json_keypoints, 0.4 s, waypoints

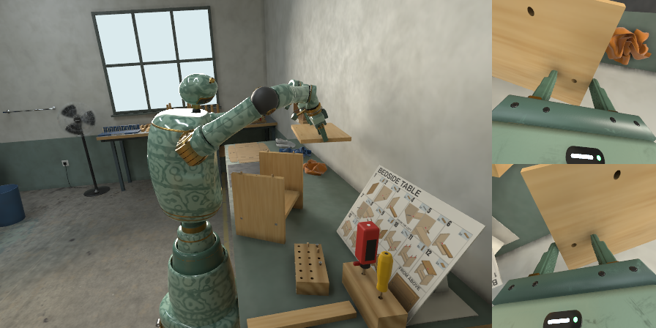R 631 -63 1144, 39 19 -90, 4 97 23, 62. L 666 220 1145, 33 -28 -90, 21 95 -22, 62. Base. Camera 199 -1232 1443, 6 94 -32, 99 -9 -7
{"right": {"points": [583.2, -86.0, 1251.5, 629.0, -102.6, 1134.4, 632.1, -22.8, 1153.1]}, "left": {"points": [626.3, 254.1, 1253.4, 674.1, 259.4, 1136.1, 657.0, 181.4, 1154.2]}, "base": [0.0, 0.0, 0.000]}

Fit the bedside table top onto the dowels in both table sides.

{"right": {"points": [521.4, -7.0, 1255.2, 567.2, -21.5, 1138.2, 574.2, 55.4, 1158.7]}, "left": {"points": [587.7, 318.0, 1255.6, 634.9, 313.5, 1138.3, 611.4, 240.0, 1158.9]}, "base": [-0.1, 0.2, 0.000]}
